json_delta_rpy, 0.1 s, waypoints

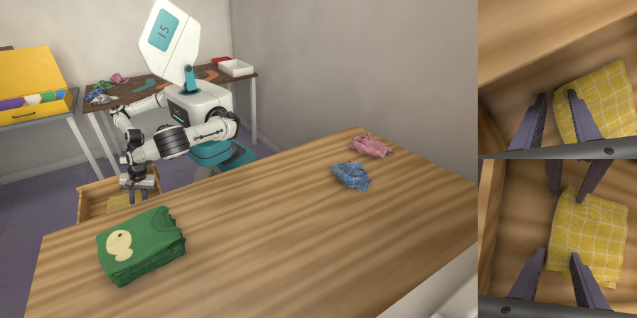R 418 -23 713, 32 26 -91, 94 -25 25, 40. L 451 88 710, 25 -8 -97, 85 -46 26, 34. Base. Camera 507 932 1450, -47 -66 -59, -78 62 -6

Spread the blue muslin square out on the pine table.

{"right": {"position": {"x": -10.8, "y": 2.0, "z": 6.0}, "rotation": {"roll": -0.1, "pitch": 0.2, "yaw": -0.1}}, "left": {"position": {"x": -10.8, "y": 2.0, "z": 6.0}, "rotation": {"roll": 0.1, "pitch": 0.0, "yaw": 0.0}, "grip": 0.33}}
